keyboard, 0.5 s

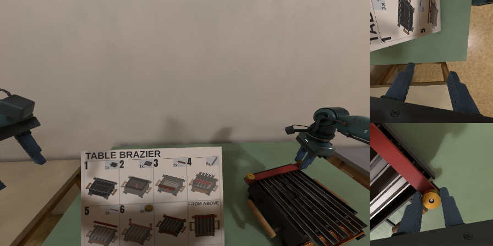R 478 383 369, -1 100 0, 23 0 97, 27. L -326 196 169, 0 100 0, -23 0 -97, 50. Base. Camera 511, 0 48 88, 100 0 0

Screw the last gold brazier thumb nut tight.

R> e23 z15
